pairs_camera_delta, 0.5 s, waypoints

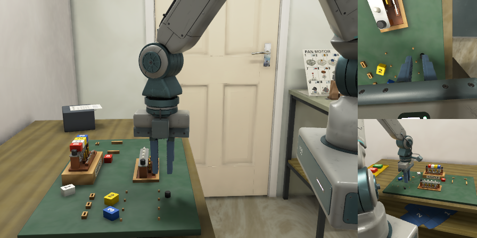R -34 102 727, 0 97 25, 100 1 -5, 19. Base. Camera 354, 0 -97 -25

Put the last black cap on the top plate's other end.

position x=+11 y=+23 z=-9 rotation rx=+0.0 ry=+1.5 rz=+0.4 grip=+5 | base forward=+0 left=+0 turn_left=+0.0
